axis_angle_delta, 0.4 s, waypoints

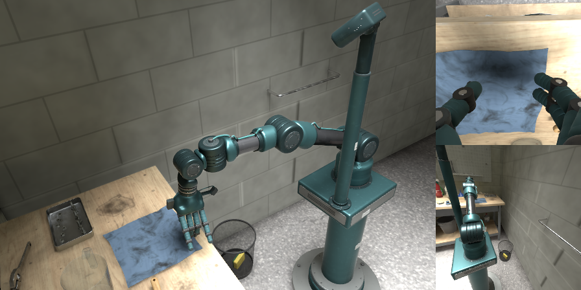R 78 804 970, 1 15 -99, -100 8 0, 62, tips 0 -42 145, 35 102 130, 12 39 146, -12 38 146, -35 102 129. Camera -678 1116 1826, 71 -43 -56, -56 -82 -7

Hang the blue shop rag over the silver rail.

position: -0.3 1.3 -5.1; rotation: 0.25 0.85 0.47 1.9; gripper: 6.2; thumb: 0.0 0.1 0.0; index: 0.0 0.1 -0.1; middle: 0.0 0.0 0.0; ring: 0.0 0.0 0.0; little: 0.0 0.0 0.0
